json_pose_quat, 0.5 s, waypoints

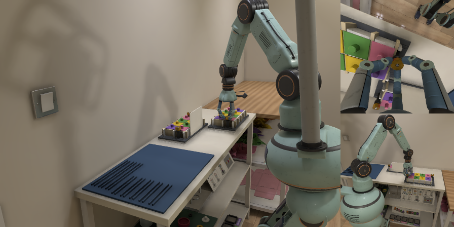R 338 -289 81, 0 0 -100, 17 99 0, 23, tips 0 -20 147, 18 9 146, -16 9 146. Base. Camera -110 1157 537, 47 -84 -28, -88 -48 -4
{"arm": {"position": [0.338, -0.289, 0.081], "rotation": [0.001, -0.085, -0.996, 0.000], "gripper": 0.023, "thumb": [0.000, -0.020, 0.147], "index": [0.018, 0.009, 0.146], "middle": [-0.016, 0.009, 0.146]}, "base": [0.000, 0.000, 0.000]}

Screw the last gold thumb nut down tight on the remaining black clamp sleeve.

{"arm": {"position": [0.338, -0.288, 0.082], "rotation": [0.001, -0.586, -0.810, 0.000], "gripper": 0.008, "thumb": [0.000, -0.004, 0.140], "index": [0.000, 0.000, 0.137], "middle": [0.000, -0.002, 0.136]}}
